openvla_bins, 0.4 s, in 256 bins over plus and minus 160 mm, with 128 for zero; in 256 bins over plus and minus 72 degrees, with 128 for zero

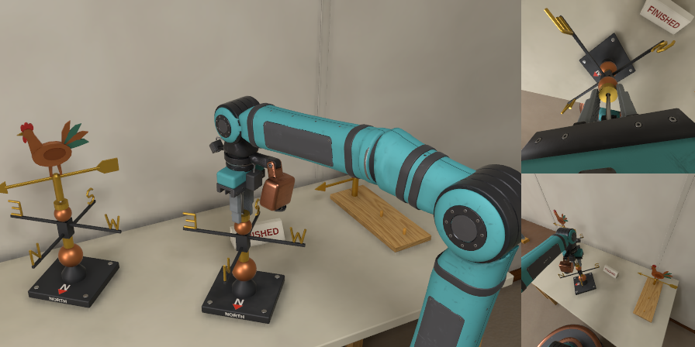R -40 87 1414, 1 87 49, 59 -40 71, 30. Camera 992, -1 -88 -48

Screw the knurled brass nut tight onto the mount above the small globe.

128 128 128 128 126 127 98
